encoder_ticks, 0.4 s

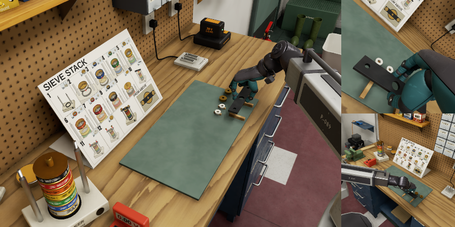R joints 47 86 72 32 -66 -62, 532 -375 77, 0 0 -100, 99 12 0, 29, tips 15 25 121, 24 69 123, 7 70 122, -8 28 65, -17 31 57. Torso joints 700. Base. Camera 166 541 794, 46 -62 -64, -80 -60 0
2584,3023,72,2414,1298,1339,29,15,25,121,24,69,123,7,70,122,-8,28,65,-17,31,57,700,0,0,2048

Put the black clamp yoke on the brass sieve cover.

2503,3094,49,2362,1287,1477,14,17,42,116,23,60,122,6,61,119,-8,29,63,-16,31,57,700,0,0,2048
